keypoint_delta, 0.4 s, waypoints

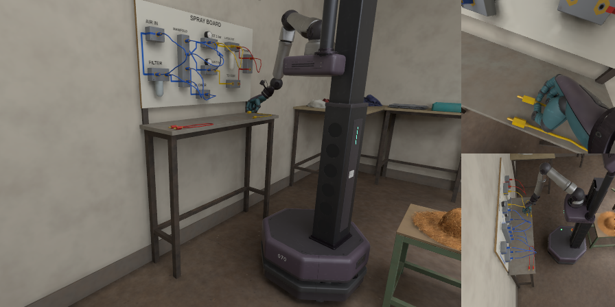R 128 192 1711, -26 92 -29, -75 0 66, 0, tips 18 36 106, 19 53 108, 7 44 65, -10 41 58, -22 41 53. Base. Camera 996, 0 25 97, 100 -2 0

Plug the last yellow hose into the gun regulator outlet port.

R500497500503500497496500503t500504498i501495497m500501499r500502499l500500500 B500500500
